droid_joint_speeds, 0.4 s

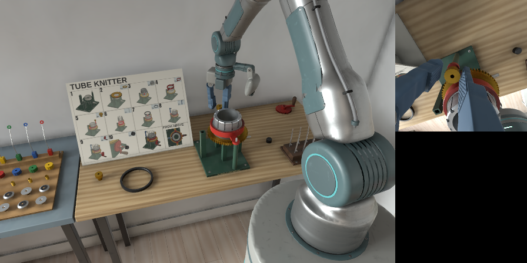R joints -22 35 102 0 43 -134, 542 209 154, -1 0 -100, -41 -91 0, 33. Torso joints 187. Base. Camera -370 258 727, 80 4 -60, 4 -100 -3

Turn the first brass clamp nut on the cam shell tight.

[0.01, 0.02, -0.04, 0.01, 0.02, -0.91, 1.00, 0.000, 0.000, 0.000, 0.000]
